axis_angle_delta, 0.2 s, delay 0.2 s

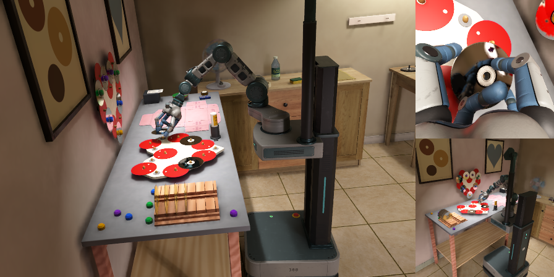R 659 -71 64, 50 39 -77, 47 -87 -14, 113, tips 0 -64 158, 29 0 158, 0 68 158, 23 0 98. Base. Camera 240 1659 793, 9 -91 -41, -99 -6 -9

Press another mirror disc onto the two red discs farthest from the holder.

position: 0.3 -0.7 -1.0; rotation: 0.40 0.48 -0.78 2.6; gripper: 9.8; thumb: 0.0 0.4 0.1; index: 0.0 0.0 0.0; middle: 0.0 -0.6 0.0; ring: 0.0 0.0 0.0
base: 0.0 0.0 0.0
